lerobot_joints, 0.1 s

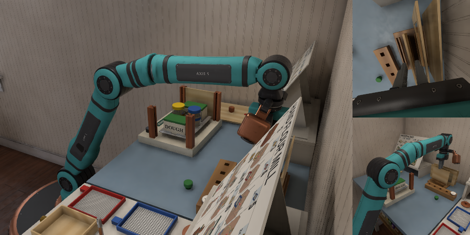R joints 19 25 60 0 95 92, 854 -279 159, 0 0 -100, 93 -37 0, 19. Base. Camera 674 -1053 616, -10 89 -44, 99 11 -2
{"j1.pos": 19.3, "j2.pos": 25.2, "j3.pos": 60.1, "j4.pos": 0.0, "j5.pos": 94.6, "j6.pos": 92.3, "grip.pos": 18, "forward.pos": 0.0, "left.pos": 0.0, "turn_left.pos": 0.0}

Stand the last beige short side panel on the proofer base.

{"j1.pos": 19.3, "j2.pos": 24.3, "j3.pos": 64.6, "j4.pos": -0.1, "j5.pos": 91.0, "j6.pos": 92.3, "grip.pos": 18, "forward.pos": 0.0, "left.pos": 0.0, "turn_left.pos": 0.0}
